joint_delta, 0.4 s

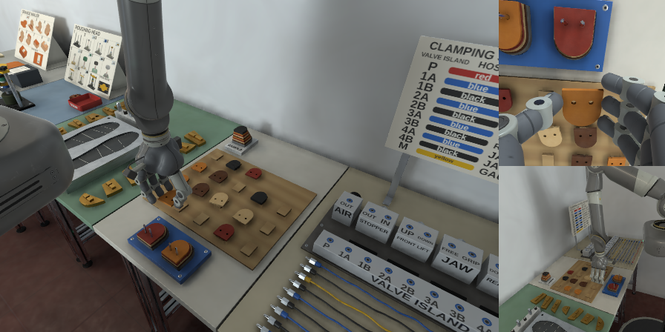R joints 4 53 4 132 29 -7 -107, 403 7 897, 1 1 -100, 16 99 1, 47, tips 0 -36 175, 30 32 178, 0 35 178, -30 33 178. Torso joints 980. Base. Camera -42 -445 1451, 72 35 -60, 44 -90 1

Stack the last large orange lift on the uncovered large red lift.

R587524567607532342524485t500503499i500501500m500497500
